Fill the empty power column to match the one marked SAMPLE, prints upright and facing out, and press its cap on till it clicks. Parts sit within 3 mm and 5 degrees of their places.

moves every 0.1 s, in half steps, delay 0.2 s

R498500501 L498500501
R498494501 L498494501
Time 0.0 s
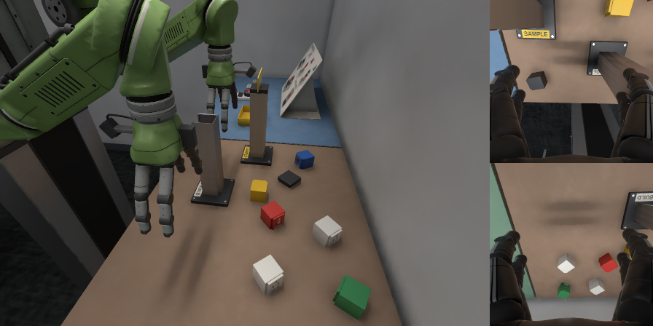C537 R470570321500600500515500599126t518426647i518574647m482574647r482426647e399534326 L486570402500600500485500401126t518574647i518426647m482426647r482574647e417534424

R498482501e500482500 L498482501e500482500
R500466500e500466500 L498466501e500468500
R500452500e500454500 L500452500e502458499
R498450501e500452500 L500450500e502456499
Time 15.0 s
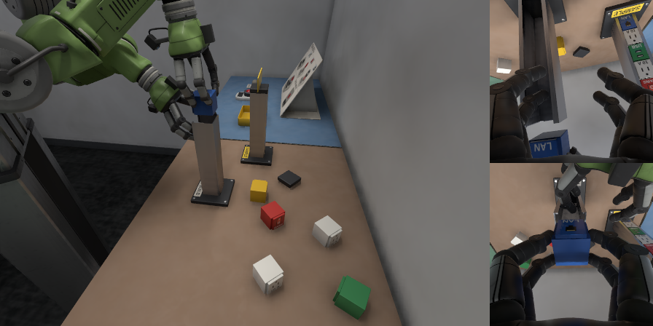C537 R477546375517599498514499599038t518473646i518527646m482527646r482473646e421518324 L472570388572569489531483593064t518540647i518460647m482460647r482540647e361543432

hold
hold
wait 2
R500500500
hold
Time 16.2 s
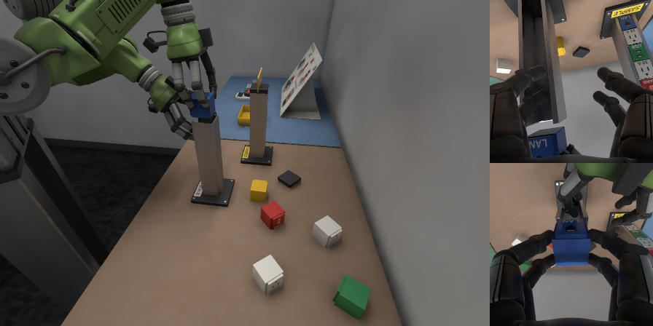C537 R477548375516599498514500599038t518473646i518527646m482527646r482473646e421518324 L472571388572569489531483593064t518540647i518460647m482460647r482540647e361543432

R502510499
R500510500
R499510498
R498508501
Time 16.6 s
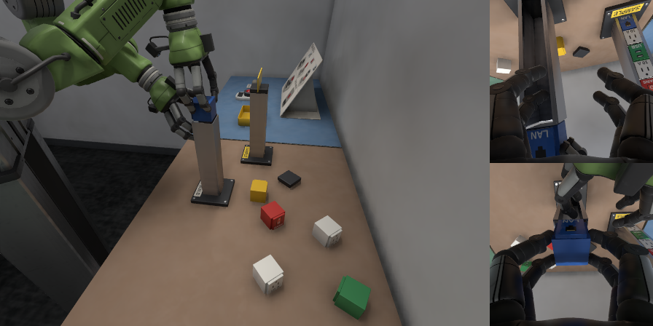C537 R477550375515599497515500599038t518473646i518527646m482527646r482473646e421520324 L472571388572569489531483593064t518540647i518460647m482460647r482540647e361543432

R498510501
R500510500
R500510500
R500508500
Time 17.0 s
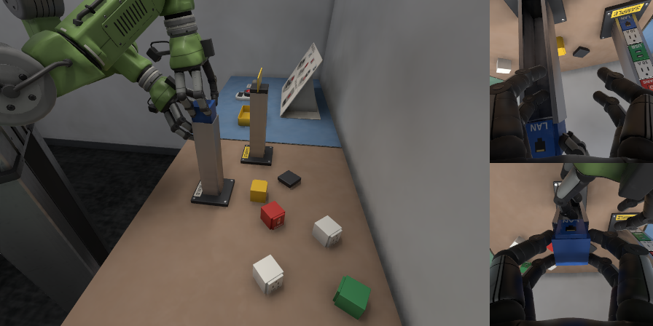C537 R477552375515599498515500599038t518473646i518527646m482527646r482473646e421522324 L472571388572569489531483593064t518540647i518460647m482460647r482540647e361543432

R497506499
hold
hold
hold
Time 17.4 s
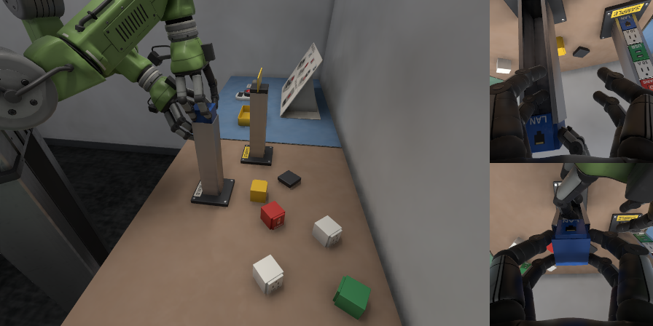C537 R477554375516599498515500599038t518473646i518527646m482527646r482473646e421524324 L472571388572569489531483593064t518540647i518460647m482460647r482540647e361543432

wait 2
R500500500t500519494i500472489m500472489r500528490e504514505 L500500500e498500501
R500502500t500508498i500488497m500488497r500512497 L500502500e498498501
Rt500499500i500500501m500500501r500500501
R500502500t500499500i500501500m500501500r500499500 L500502500
Rt500499500i500501500m500501500r500499500
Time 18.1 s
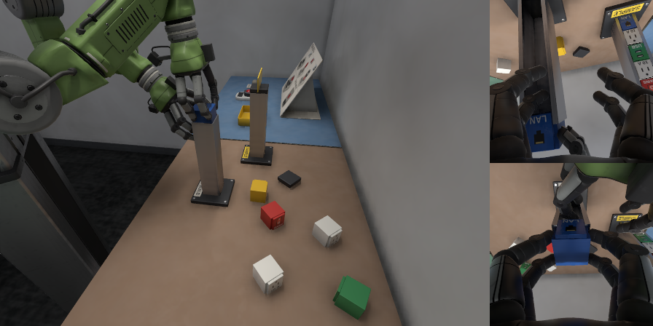C537 R477554375516599498515500599039t518472646i518528646m482528646r482472646e422526324 L472571388572569489531483593064t518540647i518460647m482460647r482540647e361542432

Rt500498499i500501499m500501499r500499499 L499504498
R498488501t500496500i500504500m500504500r500496500 L497518499
R500474500t500490500i500510500m500510500r500489500 L498534501
R506472504r500491500 L500550500
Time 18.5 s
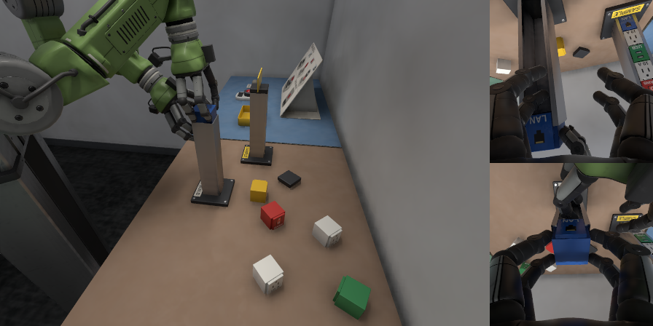C537 R477555375516599498515500599044t518470646i518530647m482530647r482470646e422526324 L472571388572569489531483593064t518540647i518460647m482460647r482540647e361542432

R518478508 L500566500
R544484516 L498574501
R572492521500498500500e538490550 L498576501
R597508513500488500500e545490552 L500574500
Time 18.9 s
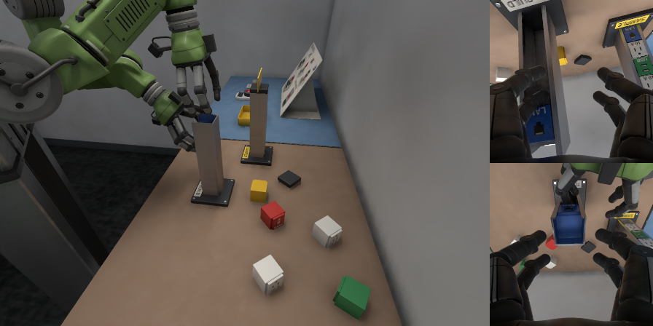C537 R479550376515599498515500599062t518460646i518539647m482539647r482461646e423522326 L472582388572569489531482593064t518540647i518460647m482460647r482540647e360542432

R607522497499476503500 L500570500
R602538469497450503500 L500558500
R587552442496424506500 L500544500m500500499
R497498499500500500500 L499498498
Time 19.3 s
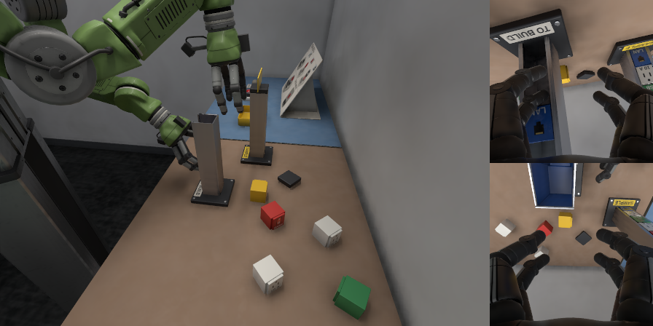C537 R497551378513599498506501600064t518460646i518540647m482540647r482460646e433520337 L472598388572569489531482593064t518540647i518460647m482460647r482540647e361543432

L499480496
R476484515 Lm500501500
hold
hold
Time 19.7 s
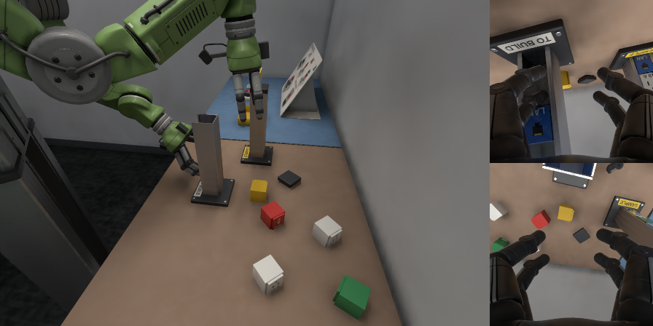C537 R503553376512599498495502600064t518460646i518540647m482540647r482460646e435520339 L472601388572569489532482593064t518540647i518460647m482460646r482540647e361543432

hold
hold
Lm500500501
R506500498 L498504501
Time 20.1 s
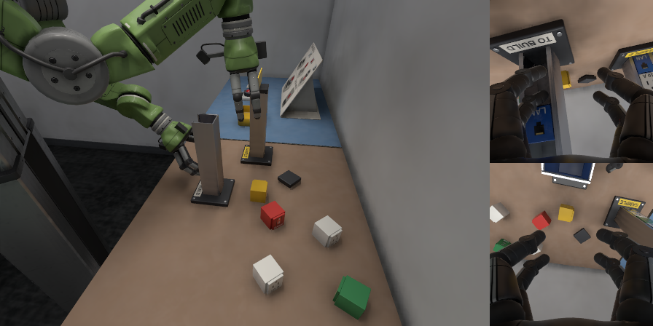C537 R503554376512599498495502600064t518460646i518540647m482540647r482460646e435521339 L472601388572569489531483593064t518540647i518460647m482460646r482540647e361544432

R521502499500498500500 L499514503
R545510490498484501500 L499526503m500501500
R572520476499464503500 L498536501
R581536453498440505500 L490534502
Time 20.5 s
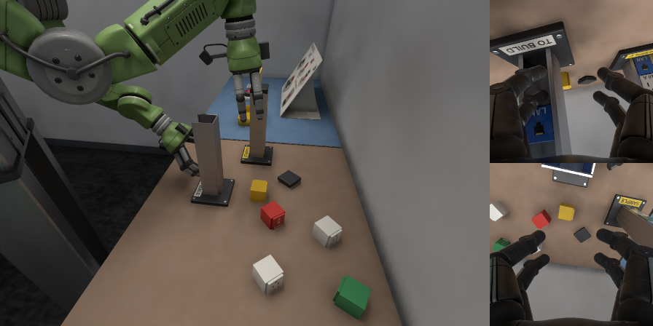C537 R505554376512599498495502600064t518460646i518540647m482540647r482460646e437521340 L472603388572569489531482593064t518540647i518460647m482459647r482540647e361544431

R575550425498418507500 L480522503m500501500
R555558405498406507500 L472510504
R531564395500402504500 L465502504
R509568392501400502500 L469492503
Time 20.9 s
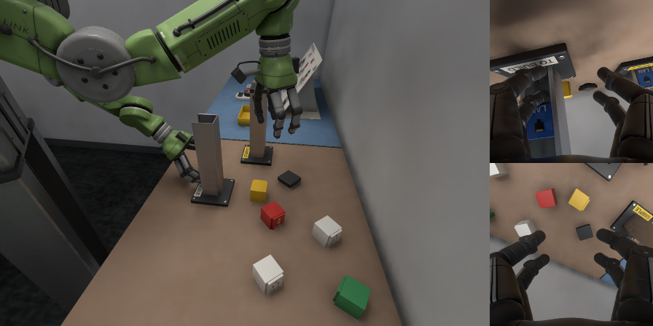C537 R521562366507600501454502589064t518460646i518540647m482540647r482460646e446521342 L470609389572569489531483593064t518540647i518460647m482460647r482540647e361544432

R496568391503400501500e492498479 L475480503e493496509
R485570390504400500500 L485454501
R475570392504400500500 L488426502
R468572397506404500500 L494400500
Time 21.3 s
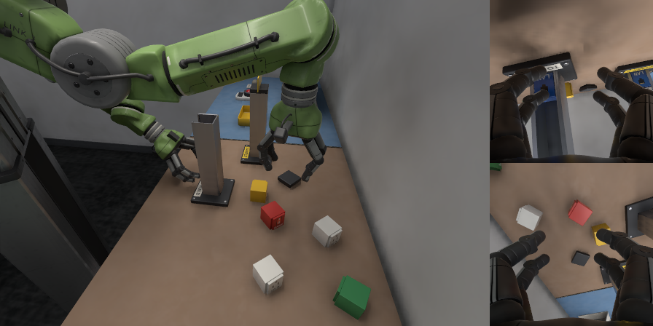C537 R525576344501600506406499535064t518460646i518540647m482540647r482460646e448521337 L465607390572569489531483593064t518540647i518460647m482460647r482540647e357542435

R463570401506410498500 L496388500m500499500
R463564411506430498500 L502392499
R465556428504458499500 L506406500
R472544448499482498500 L508428499
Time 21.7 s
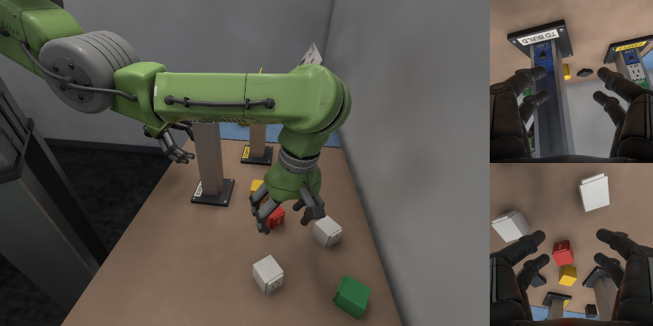C537 R519591322495599510406499466064t518460646i518540647m482540647r482460646e448522333 L463588390572569489531483593064t518540647i518460647m482460647r482540647e353540438

R482532468497494499500 L506452500
R488520485 L503472501
hold
hold
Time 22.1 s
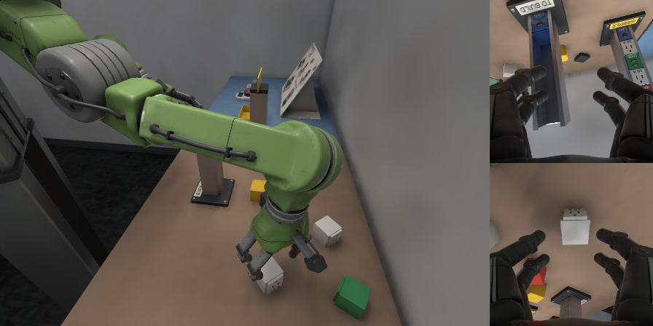C537 R513602310493599511415500448064t518460646i518540647m482540647r482460646e447524331 L464572390572569489531483593064t518540647i518460647m482460647r482540647e355540437

hold
hold
hold
R497510499i500499500m500499500
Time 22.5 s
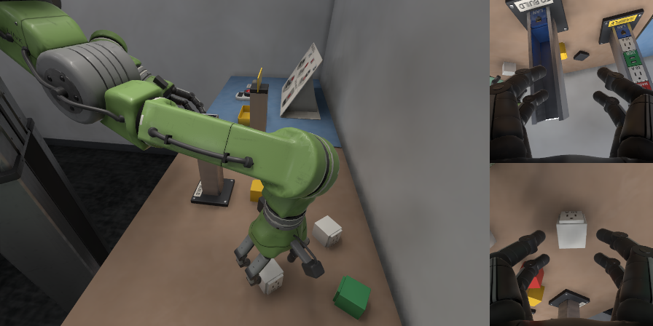C537 R513603309493599510415500448064t518460646i518540647m482540647r482460646e447524331 L464571390572569489531483593064t518540647i518460647m482460647r482540647e355540437

R495520498t500505500i500494499m500494499r500506499
R496528500t500502500i500499500m500499500r500501500
R497532499t500505500i500494500m500494500r500507500
R500528500t500499501i500502501m500502501r500498501
